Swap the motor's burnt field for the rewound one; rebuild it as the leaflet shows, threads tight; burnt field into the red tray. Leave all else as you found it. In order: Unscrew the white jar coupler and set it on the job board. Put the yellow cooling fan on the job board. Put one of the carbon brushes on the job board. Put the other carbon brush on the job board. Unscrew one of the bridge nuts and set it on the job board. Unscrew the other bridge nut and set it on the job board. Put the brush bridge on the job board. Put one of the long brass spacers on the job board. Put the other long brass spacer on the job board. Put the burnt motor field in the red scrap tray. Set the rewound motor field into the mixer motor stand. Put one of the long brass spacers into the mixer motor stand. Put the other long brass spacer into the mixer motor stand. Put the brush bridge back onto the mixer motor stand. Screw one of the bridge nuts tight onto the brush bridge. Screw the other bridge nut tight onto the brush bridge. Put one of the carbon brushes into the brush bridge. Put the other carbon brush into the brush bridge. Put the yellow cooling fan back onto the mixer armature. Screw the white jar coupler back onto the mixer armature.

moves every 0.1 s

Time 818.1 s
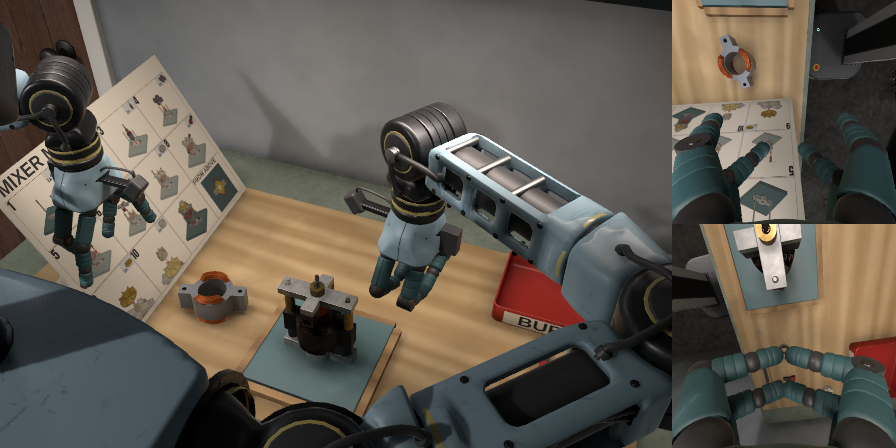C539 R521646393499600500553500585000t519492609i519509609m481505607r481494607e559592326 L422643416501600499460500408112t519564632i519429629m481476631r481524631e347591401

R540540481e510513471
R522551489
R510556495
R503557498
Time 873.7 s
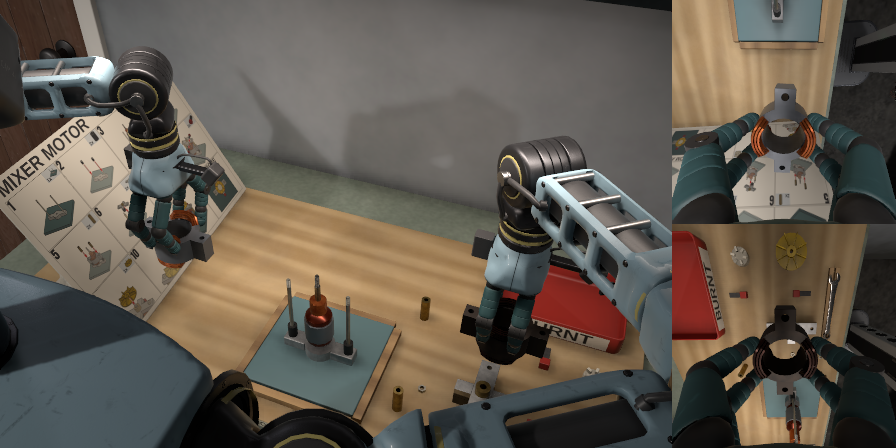C539 R553652387499600502459501409050t520468630i519534631m481532631r481471631e563590311 L443644424500600500460500408047t519531630i519467631m481467631r481532631e367590410

R561526528505500496500
R552519539506500496500
R541512542506500496500
R527505533i501448473m501452475r501546475
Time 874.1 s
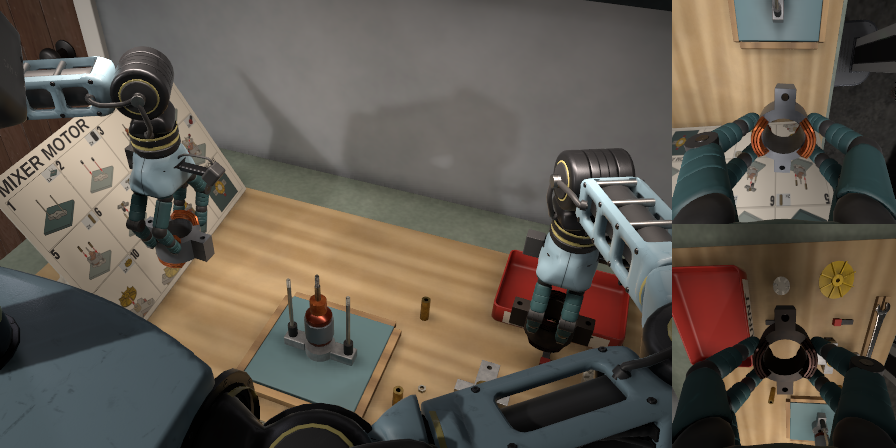C539 R569659398501600506460506409050t520468630i519534631m481532631r481471631e562593318 L443644425500600500460500408047t519531630i519467631m481467631r481532631e367590410

R514500519
R504498507502500498500i501449474m501452475r501546475
R500497501
Ri501449474m501452475r501546475
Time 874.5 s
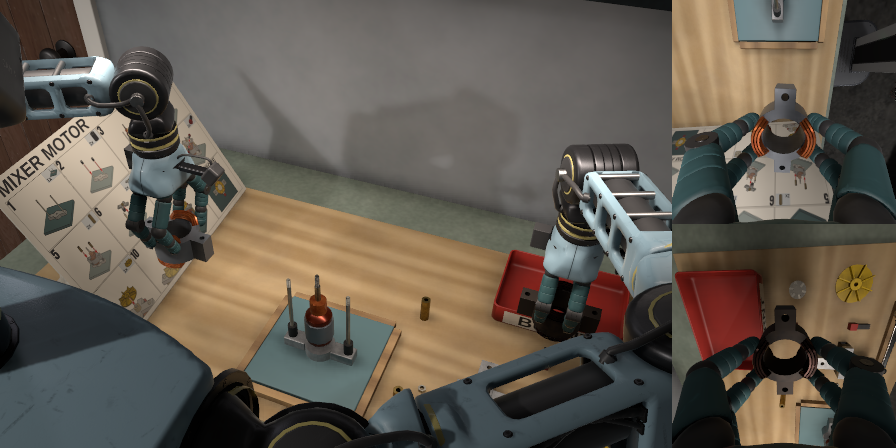C539 R573660403503600508460509409050t520468630i519535631m481532631r481471631e561593323 L443644424500600500460500408047t519531630i519467631m481467631r481532631e367590410

Ri501449474m501452475r501546475 Li501550474m501550473r501451473
Ri501449474m501452475r501546475
Ri501449474m501452475r501546475
R497497498i501449474m501452475r501546475 L497497499i501550474m501550473r501451474
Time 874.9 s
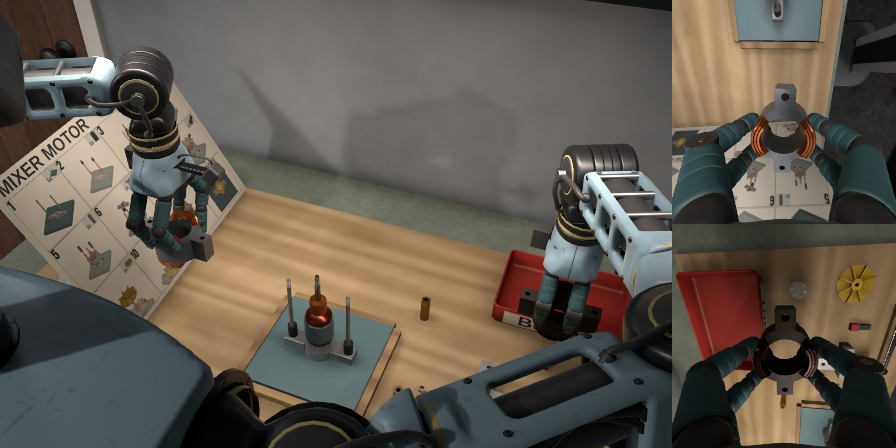C539 R573660403504600508460509409050t520468630i519535631m481532631r481471631e561593323 L443644425500600500460500408047t519531630i519467631m481467631r481532631e367590410

Ri501449474m501452475r501546475
R497496498i501449474m501452474r501546475 L497497499
R497496498i501449474m501452474r501546475
Ri502449474m502452475r502546475
Ri502449474m502452475r502546475 L498498499
Ri502449474m502452475r502546475
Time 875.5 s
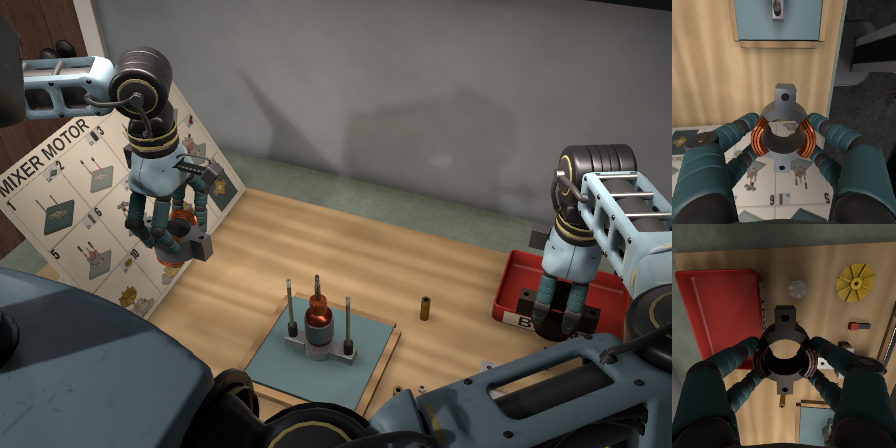C539 R573660403504600509460509409050t520468630i519535631m481532631r481471631e561593322 L443644425500600500460500408047t519531630i519467631m481467631r481532631e367590410

R499497500501500500500i502449474m502452475r502546475 L498495498t499468489i501550474m501550473r501451474
R504498512502500499500i502449474m502452475r502546475 L499483498i501550474m501550473r501451474
R510500526504500498500i502449474m502452475r502546475 L504472497i501550474m501550473r501451474
R516501544506499497500i502449473m502452474r502546475 L524473490500499500500i501550474m501550473r501451474
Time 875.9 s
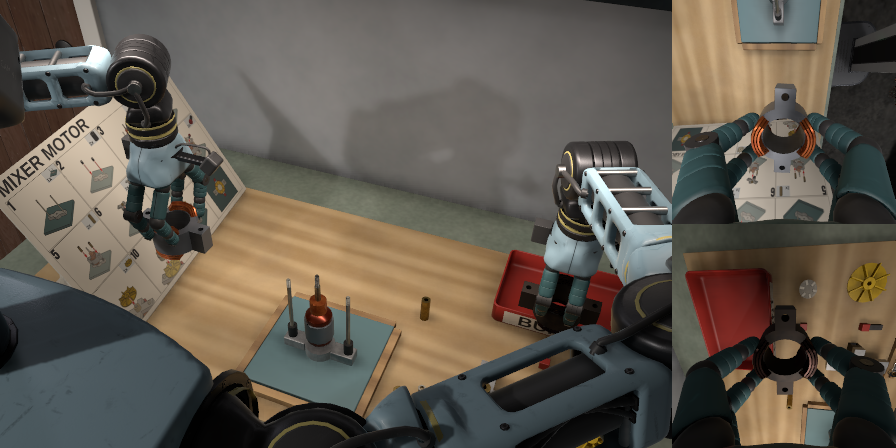C539 R575661407504599510460511409050t520468630i519535631m481532631r481471631e560594326 L443640425500600500460500408047t519531630i519467631m481467631r481532631e368588410

R520504555507499497500i502449473m502452474r502546475 L546482482i501550474m501550473r501451474
R520514553507499497500i502449473m502452474r502546475 L564491476501499500500i501550474m501550473r501451474
R516525541506499497500i502449474m502452475r502546475 L572497472501499500500i501550474m501550473r501451474e571493501
R509531523i502449474m502452475r502546475 L575498470501498500500i501550474m501550473r501451474e575494494
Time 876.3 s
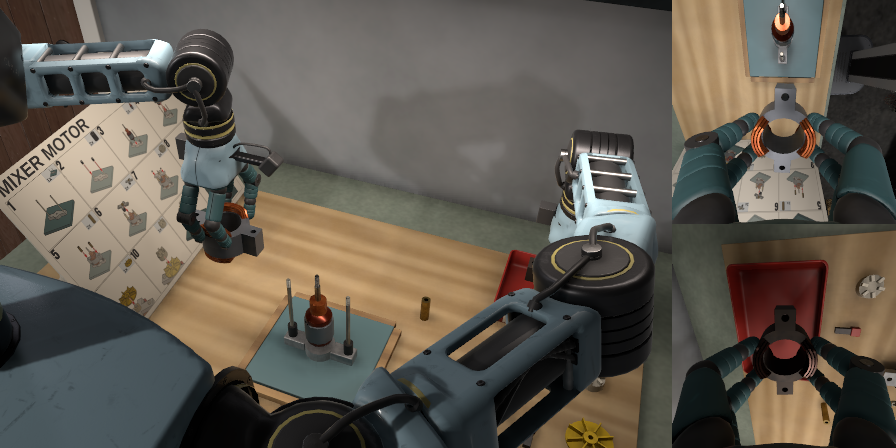C539 R582666424506598517461518410050t520468630i519534631m481532631r481471631e551599343 L462637419499600500461500408047t519531630i519467631m481467631r481532631e386586411

R502531509i502449474m502452475r502546475 L574498469i501550474m501550473r501451474e575498488
R498525501t498533488i502449474m502452474r502546475 L566497471i501550474m501550473r501451474e568499483
R497517499i502449474m502452474r502546475 L554498476501499499500i502550474m502550473r502451474
R497508498i502449474m502452474r502546475 L533498485i502550474m502550473r502451474
